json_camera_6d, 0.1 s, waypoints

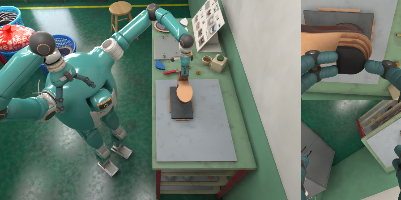R -272 -12 820, 19 66 73, 57 -68 46, 126, tips 0 -75 146, 12 74 147, -12 74 147. L 198 -160 1316, 5 60 80, 1 -80 60, 35, tips 0 27 129, 12 -25 130, -12 -25 130. Base. Camera 1225, -2 -58 -81
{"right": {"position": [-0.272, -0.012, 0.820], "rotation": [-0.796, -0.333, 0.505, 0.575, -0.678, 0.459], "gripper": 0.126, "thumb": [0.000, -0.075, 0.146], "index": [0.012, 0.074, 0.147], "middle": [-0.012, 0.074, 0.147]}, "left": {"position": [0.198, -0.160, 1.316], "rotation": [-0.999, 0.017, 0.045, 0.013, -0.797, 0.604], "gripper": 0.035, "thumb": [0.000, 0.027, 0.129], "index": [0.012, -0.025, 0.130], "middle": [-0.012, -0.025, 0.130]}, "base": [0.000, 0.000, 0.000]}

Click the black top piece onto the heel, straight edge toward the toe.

{"right": {"position": [-0.270, -0.012, 0.820], "rotation": [-0.797, -0.334, 0.504, 0.575, -0.675, 0.462], "gripper": 0.126, "thumb": [0.000, -0.075, 0.146], "index": [0.012, 0.074, 0.147], "middle": [-0.012, 0.074, 0.147]}, "left": {"position": [0.199, -0.152, 1.328], "rotation": [-0.999, 0.013, 0.038, 0.013, -0.799, 0.601], "gripper": 0.020, "thumb": [0.000, 0.010, 0.121], "index": [0.012, -0.012, 0.125], "middle": [-0.012, -0.012, 0.125]}, "base": [0.000, 0.000, 0.000]}
